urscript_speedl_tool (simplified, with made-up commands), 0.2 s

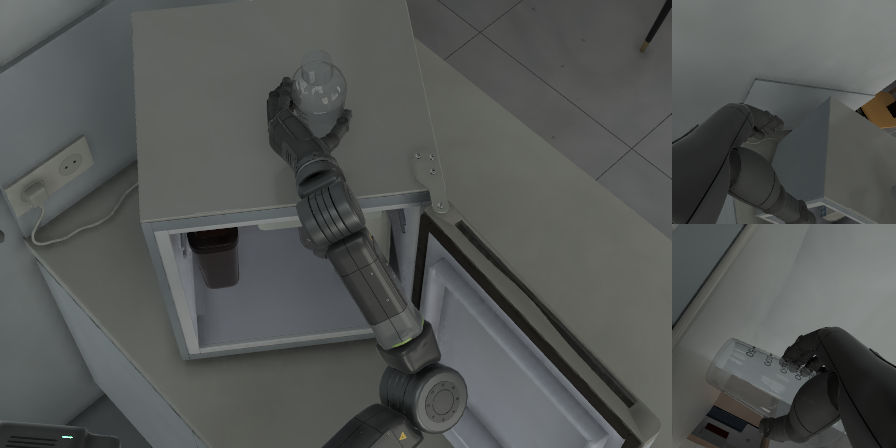R -37 1281 966, 39 21 90, -92 3 40, 62, tips 14 6 125, 20 82 125, 4 83 126, -13 85 122, -28 91 109. L -464 1195 745, 77 46 44, 58 -21 -79, 96, tips 15 12 123, 21 -106 124, 4 -106 125, -13 -107 122, -28 -104 102. Camera 1852, -1 86 52, 100 1 0

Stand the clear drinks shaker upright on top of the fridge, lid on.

right: speedl(in_tool([-0.018, -0.001, -0.001, 0.00, 0.00, 0.00]), a=5)
right: rq_move(129)
right: set_thumb([0.000, 0.000, 0.000])
right: set_index([0.000, 0.000, 0.000])
right: set_middle([0.000, 0.000, 0.000])
right: set_ring([0.000, 0.000, 0.000])
right: set_little([0.000, 0.000, 0.000])
left: speedl(in_tool([0.001, -0.001, 0.002, 0.00, 0.00, 0.00]), a=5)
left: rq_move(0)
left: set_thumb([0.000, 0.000, 0.000])
left: set_index([0.000, 0.000, 0.000])
left: set_middle([0.000, 0.000, 0.000])
left: set_ring([0.000, 0.000, 0.000])
left: set_little([0.000, 0.000, 0.000])
